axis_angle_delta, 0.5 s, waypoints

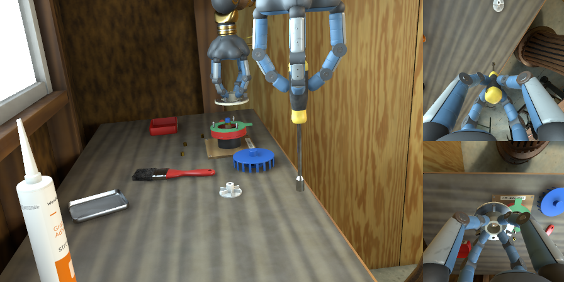R 592 -391 1106, 0 0 -100, 77 63 1, 33, tips 0 -26 178, 27 -1 178, 0 27 178, -26 0 178. L 617 249 1250, 0 0 -100, -38 -92 0, 26, tips 0 23 177, 22 0 178, 0 -23 178, -21 0 177. Base. Camera 863 868 1383, -14 -94 -32, -98 18 -9

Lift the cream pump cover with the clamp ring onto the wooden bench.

right position: -3.0 -7.0 -7.3; rotation: -0.46 0.88 -0.12 0.2; gripper: 1.8; thumb: 0.0 1.2 -0.6; index: -1.9 0.0 -1.0; middle: 0.1 -1.7 -0.9; ring: 1.7 0.0 -0.9
left position: 0.0 0.0 0.0; gripper: 1.2; thumb: 0.0 -1.6 -0.9; index: -1.6 -0.3 -0.8; middle: 0.2 2.4 -1.4; ring: 1.5 0.1 -0.7
base: 0.0 0.0 0.0
